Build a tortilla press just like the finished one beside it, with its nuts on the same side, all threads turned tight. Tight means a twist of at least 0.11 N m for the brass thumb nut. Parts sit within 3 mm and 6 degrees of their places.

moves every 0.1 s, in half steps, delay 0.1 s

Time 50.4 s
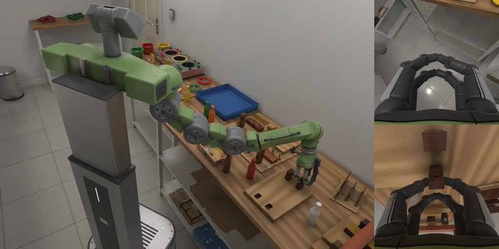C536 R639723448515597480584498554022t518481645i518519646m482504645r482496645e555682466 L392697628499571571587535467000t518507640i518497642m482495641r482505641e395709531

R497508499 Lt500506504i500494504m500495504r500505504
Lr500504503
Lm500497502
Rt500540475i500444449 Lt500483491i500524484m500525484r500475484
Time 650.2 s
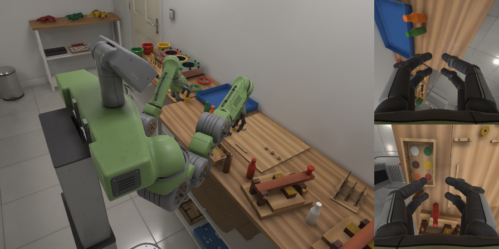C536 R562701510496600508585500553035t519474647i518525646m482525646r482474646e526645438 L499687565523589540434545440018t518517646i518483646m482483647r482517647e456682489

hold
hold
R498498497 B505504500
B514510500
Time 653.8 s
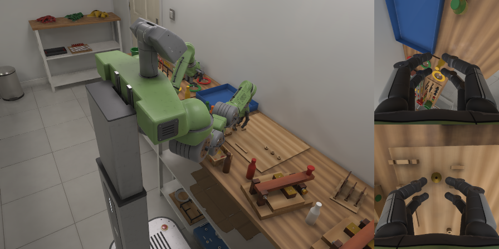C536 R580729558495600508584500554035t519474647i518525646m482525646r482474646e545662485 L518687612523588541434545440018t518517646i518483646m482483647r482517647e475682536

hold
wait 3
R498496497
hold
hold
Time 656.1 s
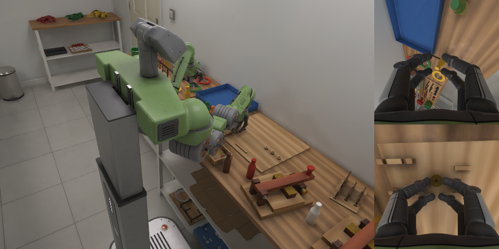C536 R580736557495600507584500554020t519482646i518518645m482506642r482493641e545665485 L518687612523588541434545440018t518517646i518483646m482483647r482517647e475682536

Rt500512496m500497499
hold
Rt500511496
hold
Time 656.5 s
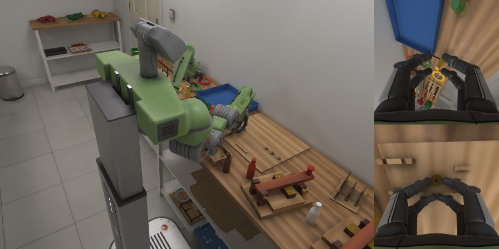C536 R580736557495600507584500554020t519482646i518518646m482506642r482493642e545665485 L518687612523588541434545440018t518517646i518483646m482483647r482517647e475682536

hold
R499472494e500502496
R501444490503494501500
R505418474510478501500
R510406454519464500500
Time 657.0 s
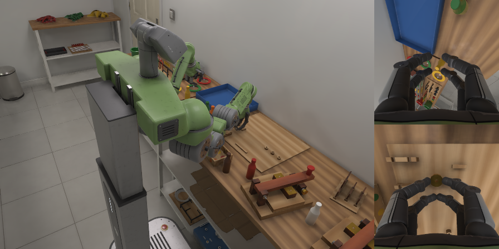C536 R581724554494599512578497562020t519482646i518518646m482506642r482493642e545665482 L518687612523588540434545440018t518517646i518483646m482483647r482517647e475682536

R515412440525452499500
R518424433527442498500
R519440430529440494500
R517448431530440492500
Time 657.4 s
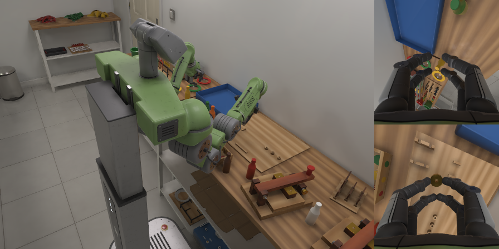C536 R584709543490596527552481583020t519482646i518518646m482506642r482493642e545669467 L518686612523588540434545440018t518517646i518483646m482483647r482517647e475682537

R517456431531440489500
R519460430533440485500
R519466430534442482500
R519468430534444480500
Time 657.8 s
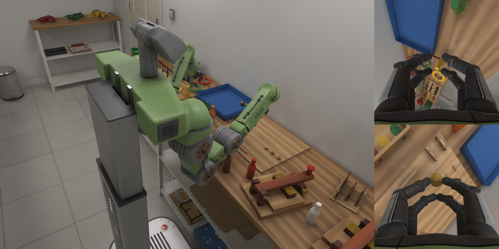C536 R588701530485588544510457590020t519482646i518518646m482506642r482493642e545675453 L518687612523588540434545440018t518517646i518483646m482483647r482517647e475682537

R519470430535446477500
R519472430536446474500
R520476432535448472500
R520478432536450471500
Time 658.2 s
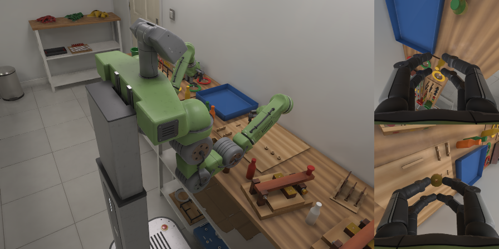C536 R592694516481578560468438571020t519482646i518518646m482506642r482493642e546681442 L518687612523588540434545440018t518517646i518483646m482483647r482517647e475682537

R518480433539452468500
R518480433540456465500
R517482431539458463500
R517482431539460463500
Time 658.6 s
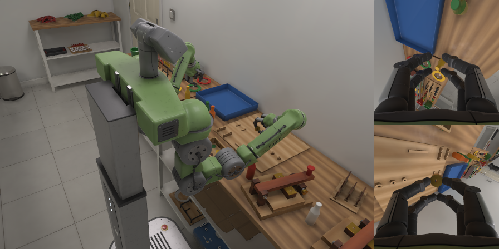C536 R596690502477564574432435535020t519482646i518518646m482506642r482493642e547686432 L518687612523588541434545440018t518517646i518483646m482483647r482517647e475682537

R517486434539462460500
R518486436540466458500
R518488436541468455500
R517488434541470455500
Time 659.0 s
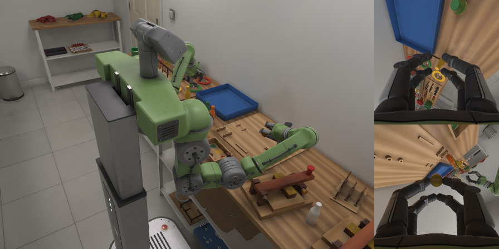C536 R600686488474548584410456498020t519482646i518518646m482506642r482493642e548690424 L518687612523588541434545440018t518517646i518483646m482483647r482517647e475682537

R517490434542474454500
R517492434541476452500
R517494434542480449500
R518496436542482449500
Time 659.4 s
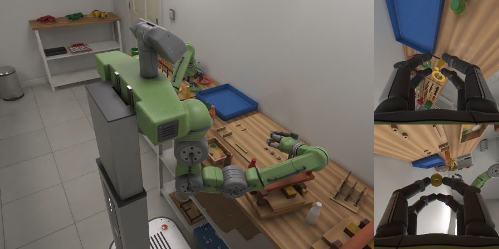C536 R604684475473530591404494473020t519482646i518518646m482506642r482493642e550694417 L518686612523588541434545440018t518517646i518483646m482483647r482517647e475682537

R516500437542484449500
R515506440540488450500
R511512452533492462500
R507516468521496473500
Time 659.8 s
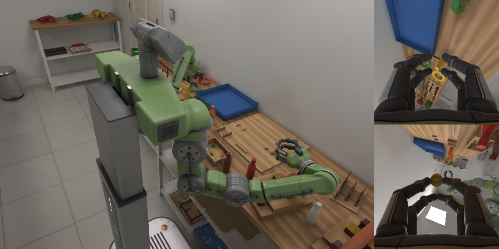C536 R608685462471512595412535469020t519482646i518518646m482506642r482493642e552698412 L518686612523588541434545440018t518517646i518483646m482483647r482517647e475682537

R501510483512498486500
R499504494
R497500499500500500500e504508500 Le501498502
hold
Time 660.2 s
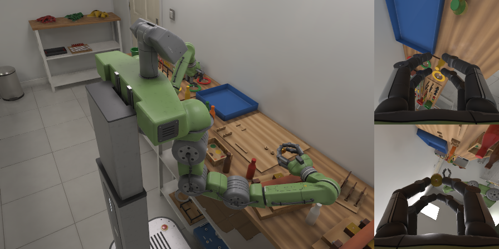C536 R608687460471509595414542470020t519482646i518518646m482506642r482493642e552699411 L518686612523588541434545440018t518517646i518483646m482483647r482517647e475682537

hold
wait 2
L497500499
R497500502
hold
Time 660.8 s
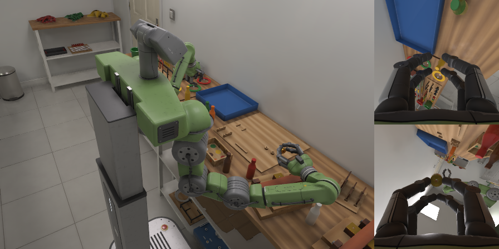C536 R608687460471509595414542470020t519482646i518518646m482506642r482493642e552700411 L518687612523588541434545440018t518517646i518483646m482483647r482517647e475682537

hold
Ri500483494
hold
B498498500
B490493500
B479485500
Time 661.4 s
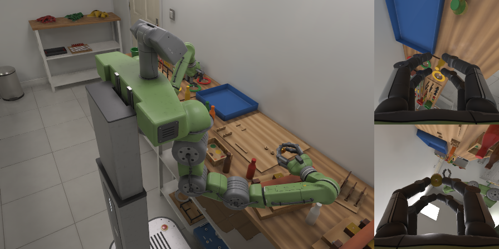C536 R608687460471510595414542470020t519482646i518518646m482506642r482493642e551700409 L518687611523589540434545440018t518517646i518483646m482483647r482517647e474682535

B468476499
B459469499
B453465499
B451464499
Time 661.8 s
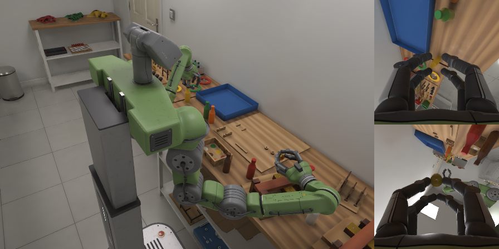C536 R601687443472509595414542470020t519482646i518518646m482506642r482493642e544700390 L511687594523588540434545440018t518517646i518483646m482483647r482517647e467682515

R501500502 B453465499
B457468499
B464473500
B474481500
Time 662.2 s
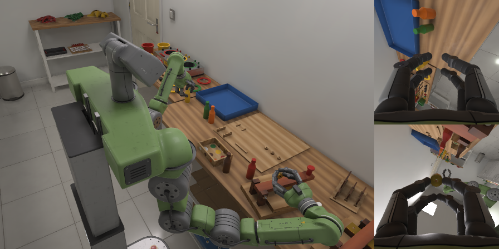C536 R592687419472509596414542471020t519482646i518518646m482506642r482493642e536700368 L503686571523588541434545440018t518517646i518483646m482483647r482517647e459682494

B486489500
hold
hold
hold
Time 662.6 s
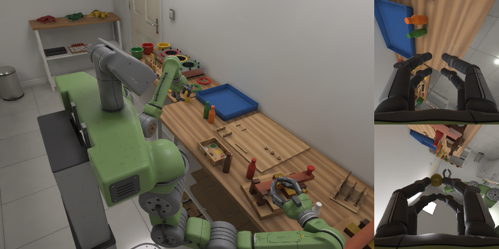C536 R590686412472509596414542471020t519482646i518518646m482506642r482493642e534700364 L500686564523588541434545440018t518517646i518483646m482483647r482517647e457682490

hold
hold
hold
hold
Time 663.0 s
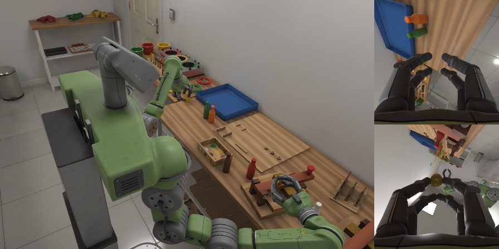C536 R590687414472509596414542471020t519482646i518518646m482506642r482493642e534700364 L501687565523588541434545440018t518517646i518483646m482483647r482517647e457682490

hold
hold
hold
R497504495 L517490490
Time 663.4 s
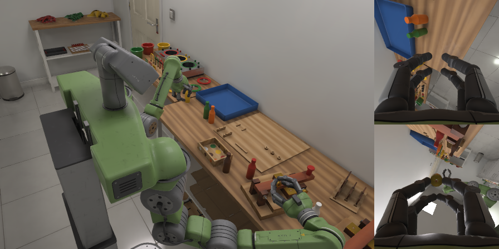C536 R590687414472509596414542471020t519482646i518518646m482506642r482493642e534700364 L501687565523588540434545440018t518517646i518483646m482483647r482517647e457682490

R496518489 L541482475
R495552491e499506498 L572486457e539494491
R496584498e489522502 L597496440e547498481
R495592503e490530503 L607506429498502501500e549496473
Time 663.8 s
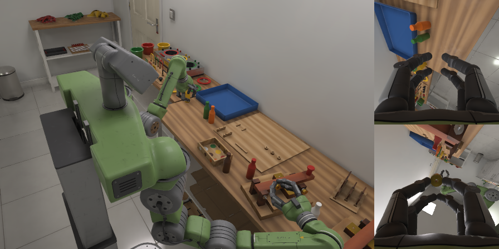C536 R590697412472509595414542471020t519482646i518518646m482506642r482493642e532702364 L515685557523588541434545440018t518517646i518483646m482483647r482517647e464681488

R494580506499498498500e494516501 L607510422e551496472
R493556509e496516505 L601512416498504504500e550490470
R494536506 L595516413494508506500e549484469
R495516503 L589518407491510508500e549484473
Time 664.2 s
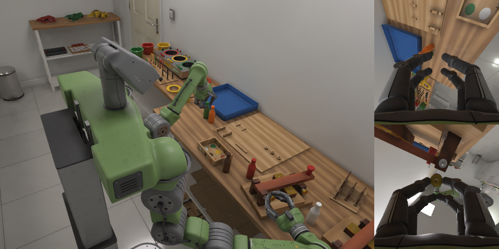C536 R589710414471509595415542470020t519482646i518518646m482506642r482493642e531706365 L536687542521590539431542441018t518517646i518483646m482483647r482517647e475678481

L586516402491510508500
L581520398490512511500
L575520395490514511500
L568520392489514509500
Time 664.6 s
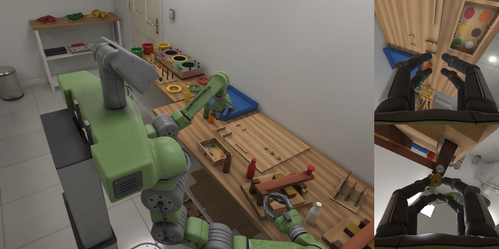C536 R589711414471510595415542470020t519482646i518518646m482506642r482493642e531706365 L554691520517594531424532444018t518517646i518483646m482483647r482517647e485673474

L562522389487514510500
L555524386486516511500e543478467
Re503500501 L551526383486516511500e542482465
Re503502501 L544526383486516511500e539482463
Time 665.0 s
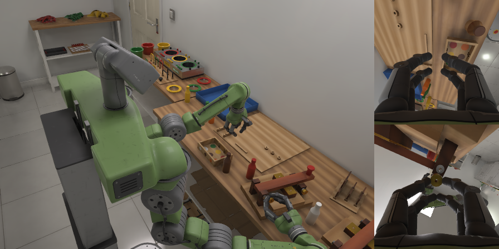C536 R589711414471510595415542470020t519482646i518518646m482506642r482493642e531706365 L568697496511597521416521450018t518517646i518483646m482483647r482517647e493668466

L538526380485516509500
L532530378483518510500
L524532381483518510500e531492463
L517532392485516509500e526500466
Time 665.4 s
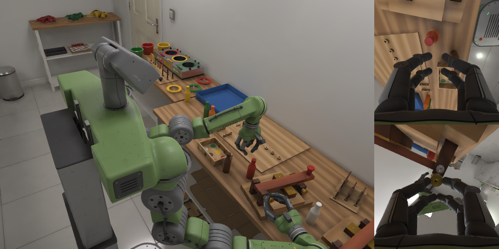C536 R589711414471510595415542470020t519482646i518518646m482506642r482493642e530707365 L576703469504599509409508460018t518517646i518483646m482483647r482517647e500664458

L510532408487514505500e520504472
L504528437490510503500e512508481
Re503500501 L499526463494506501500e508514490
L498514485496502500500e503508498
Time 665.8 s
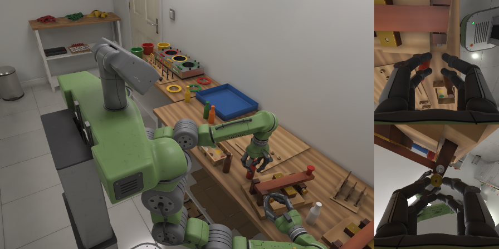C536 R589711414471510595415542470020t519482646i518518646m482506642r482493642e530707365 L579710452500600501405500468018t518517646i518483646m482483647r482517647e503666453

Le501502502
hold
hold
hold
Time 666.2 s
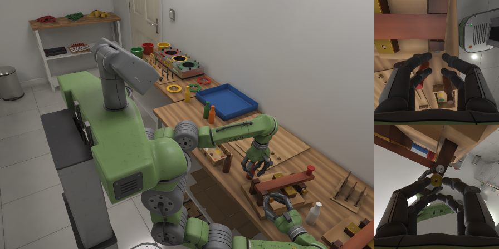C536 R589711414471510595415542470020t519482646i518518646m482506642r482493642e530707365 L579712450500600500405500468018t518517646i518483646m482483647r482517647e503666453

hold
hold
L495498503
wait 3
Re502486499 L495516503
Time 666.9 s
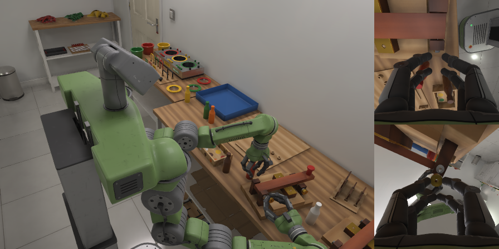C536 R589711414471510595415542470020t519482646i518518646m482506642r482493642e530707365 L579712451500600500405500468018t518517646i518483646m482483647r482517647e503666453

L495532503
L497536502
L497530499
L497512499
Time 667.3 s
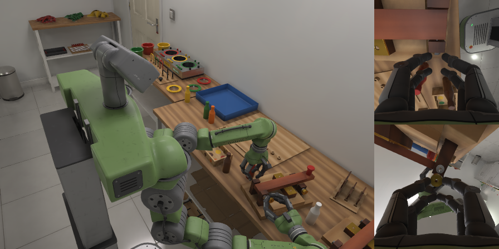C536 R589711414471510595415542470020t519482646i518518646m482506642r482493642e530705365 L578718451500600500405500468018t518517646i518483646m482483647r482517647e502670453

hold
hold
hold
hold
L499500498
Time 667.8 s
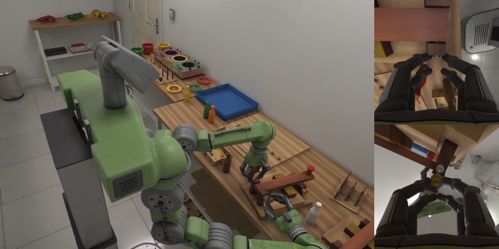C536 R589711414471510595415542470020t519482646i518518646m482506642r482493642e530705365 L578719451500600500405500468018t518517646i518483646m482483647r482517647e502671453

L500500496t500498500i500502500m500503500r500497500
L500500496t500496500i500504500m500505500r500495500
Lr500495500
Lt500496500i500504500m500505500r500495500
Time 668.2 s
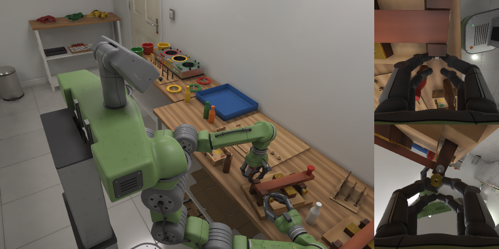C536 R589711414471510595415542470020t519482646i518518646m482506642r482493642e530705365 L579719450500600500405500468014t518515646i518485646m482486647r482514647e503671452

Lt501501500i500499500m500505500r500495500
Lm500505500r500495500
Lm500505500r500495500
Lm500505500r500494500
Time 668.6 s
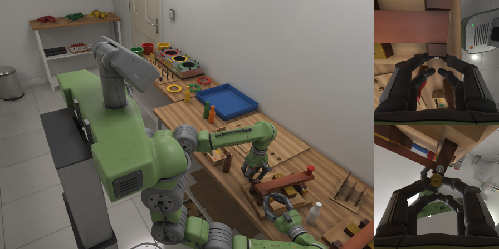C536 R589711414471510595415542470020t519482646i518518646m482506642r482493642e530705365 L579719450500600500405500468015t519515647i518484647m482491647r482509647e503671452

Lt500486494i500520491m500518490r500481490
Lt500476489i500533482m500530480r500470480
Li500532483m500530480r500470480
L496496500i500522488
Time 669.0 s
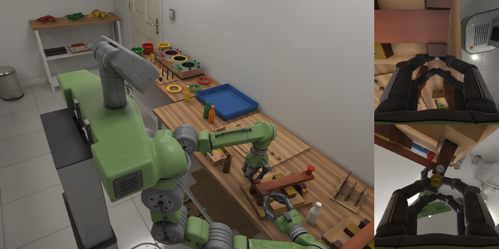C536 R589711414471510595415542470020t519482646i518518646m482506642r482493642e530705365 L579720450500600500405500468000t519506643i518495642m482495645r482505646e503671452

Li500522488
Lt500485492i500522487m500530481
Lt500505503i500495503m500501500r500499500
Lt500488494i500518490m500524485r500475485
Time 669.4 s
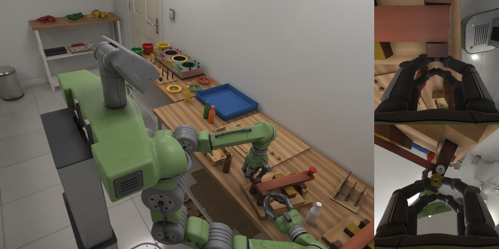C536 R589711414471510595415542470020t519482646i518518646m482506642r482493642e530705365 L579720450500600500405500468000t519506644i518496643m482495645r482505646e502671452

Lt500473481i500538470m500543463r500456463
L497498499500500500500t500463469i500547451m500551444r500448443
Lt499466471i500545453m500551445r500449444
R497504499503502501500e500490500 Lr500449444
